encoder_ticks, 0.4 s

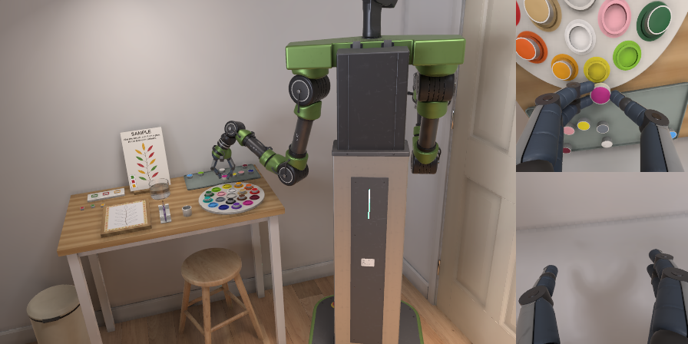R joints 0 15 138 0 -110 0, 618 -221 1156, 99 0 -12, 12 0 99, 126, tips 0 -75 146, 12 74 147, -12 74 147. L joints 60 9 110 -24 -86 -145, 276 654 862, 0 1 -100, -18 98 1, 21, tips 0 19 145, 12 -19 146, -12 -19 146. Torso joints 576. Base. Camera -1658 30 1746, 89 21 -40, 20 -98 -7
2050,2222,3618,2049,792,2050,126,0,-75,146,12,74,147,-12,74,147,2735,2153,3296,1770,1070,394,21,0,19,145,12,-19,146,-12,-19,146,576,0,0,2048

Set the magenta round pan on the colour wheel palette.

2050,2222,3618,2049,793,2050,126,0,-75,146,12,74,147,-12,74,147,2780,2015,3460,1680,971,510,7,0,8,141,12,-10,143,-12,-10,143,576,0,0,2048
